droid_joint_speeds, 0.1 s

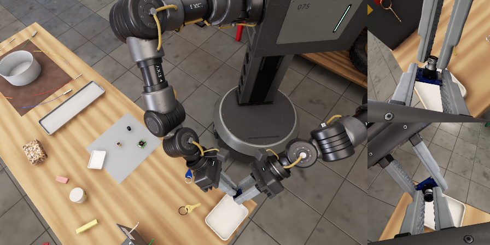R joints -51 136 9 101 18 18 -111, 606 -320 141, 45 63 -63, 89 -25 38, 13. L joints 74 -14 -77 57 -32 -16 -149, 620 -300 121, 38 -78 -50, -81 -2 -59, 31. Torso joints 574. Camera 759 -419 819, -49 -4 -87, 4 100 -6

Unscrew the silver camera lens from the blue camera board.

[0.03, 0.13, -0.24, 0.04, 0.28, -0.11, -1.99, 0.91, 0.00, 0.00, 0.00, 0.01, 0.00, 0.00, 0.00, 0.81, 0.000]
